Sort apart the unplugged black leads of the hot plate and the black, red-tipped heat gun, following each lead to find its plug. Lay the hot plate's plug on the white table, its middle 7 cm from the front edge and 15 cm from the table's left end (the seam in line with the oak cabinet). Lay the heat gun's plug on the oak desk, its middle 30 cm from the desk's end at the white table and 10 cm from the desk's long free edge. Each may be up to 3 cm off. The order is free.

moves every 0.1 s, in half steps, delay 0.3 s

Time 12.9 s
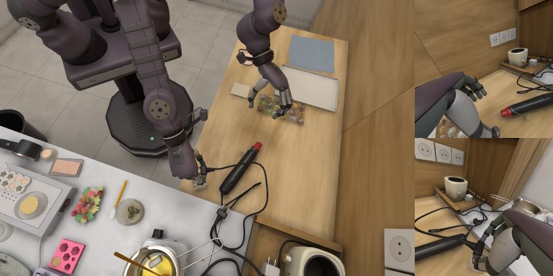C566 R500651291536593499508495400017t515517639i515560640m507537566r491537558l477535552e442553389 L551640341491591459417516553070t515501640i521416641m504415641r487415636l472412621e517537447

R521494554502510501500 L515468549e437458482
R518498548502508501500 L512468545e445466489
R516502547503508499500 L512470545e455474499
R517502545503508499500 L512472545e465482506
R522504552501510498500 L516468551e465484515
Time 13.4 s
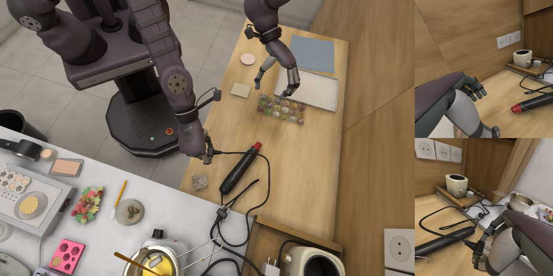C566 R505649304535594498498499400017t515517639i515560640m507537566r491537557l477535552e440549397 L555633354491591459417516553070t515501640i521416641m504415641r487415636l472412621e503526447

R530510572500514500500 L522456570
R541518594500518500500 L528446585
R546528606500520500500 L529444590
R549536608500522500500 L525448581
R549546603500522500500t499519497e521548554 L520458565
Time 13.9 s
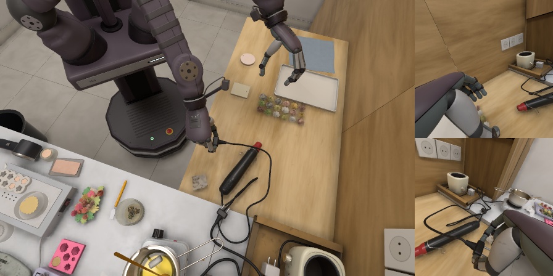C566 R510650315535594497491500400017t516517639i514560640m507537566r491537558l477535552e441551404 L558626363491591459417516553070t515501640i521416641m504415641r487415636l472412621e494522449

R546556597500522500500e524556544 L516468551
R537572583500522500500e527564535 L510476537
R526584561500522500500e531574523 L507484526
R514586537500524500500e531574510
R505574516500528500500
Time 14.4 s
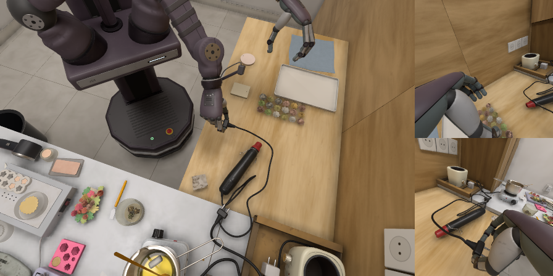C566 R519657333534594492477500403017t516517640i514560640m507537566r491537558l477535552e444559417 L563617378491591459417516553070t515501640i521416641m504415641r487415636l472412621e485519454

R500548504500534500500
R497528501501536498500t497519496 L497496501
R499512502500536500500
R497506501500532500500
R499504502500528500500
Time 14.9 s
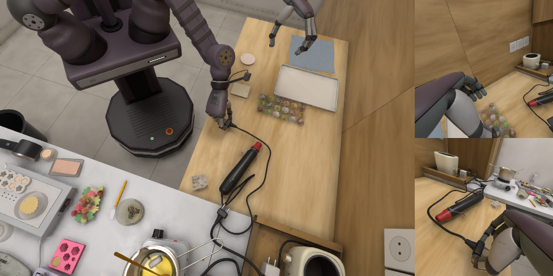C566 R523674343531594485458500409017t516517640i514560640m507537566r491537558l477535552e450573419 L565615382491591459417516553070t515501640i521416641m504415641r487415636l472412621e483518455

R497504501500522500500
R498502499500516500500
R498500499500512500500t502519496i503480492
R498500499500508500500
R499498502500506500500
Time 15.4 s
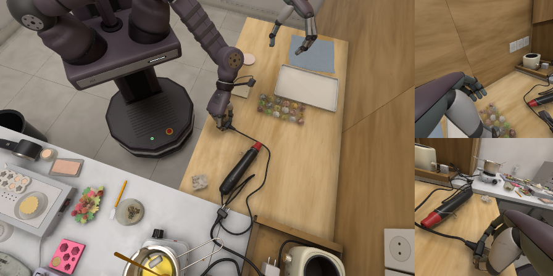C566 R523676343527594479439500421016t513517640i515560640m507537566r491537558l477535552e453579415 L565615382491591459417516553070t515501640i521416641m504415641r487415636l472412621e483518455

hold
hold
hold
Rt502516497i502483494
Rt501507499i501493498
